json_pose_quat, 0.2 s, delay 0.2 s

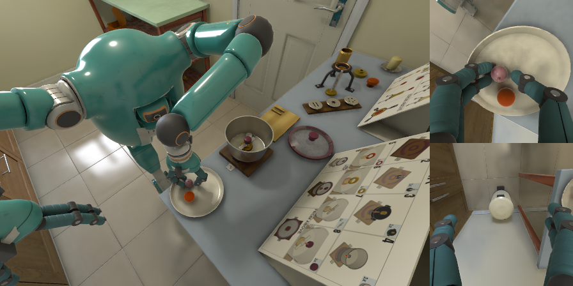R 426 -368 1053, 0 0 -100, 0 100 0, 126, tips 0 -75 146, 12 74 147, -12 74 147. L 415 -85 887, 0 -1 -100, 81 58 0, 27, tips 0 22 146, 12 -21 147, -12 -22 147. Base. Camera 683 -198 1422, -47 40 -79, 69 72 -5
{"right": {"position": [0.426, -0.368, 1.053], "rotation": [0.001, 0.000, -1.000, -0.002], "gripper": 0.126, "thumb": [0.000, -0.075, 0.146], "index": [0.012, 0.074, 0.147], "middle": [-0.012, 0.074, 0.147]}, "left": {"position": [0.415, -0.085, 0.887], "rotation": [0.003, 0.456, 0.890, -0.002], "gripper": 0.027, "thumb": [0.000, 0.022, 0.146], "index": [0.012, -0.021, 0.147], "middle": [-0.012, -0.022, 0.147]}, "base": [0.000, 0.000, 0.000]}

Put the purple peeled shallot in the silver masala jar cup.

{"left": {"position": [0.415, -0.085, 0.883], "gripper": 0.026, "thumb": [0.000, 0.020, 0.146], "index": [0.012, -0.019, 0.147], "middle": [-0.012, -0.019, 0.147]}}
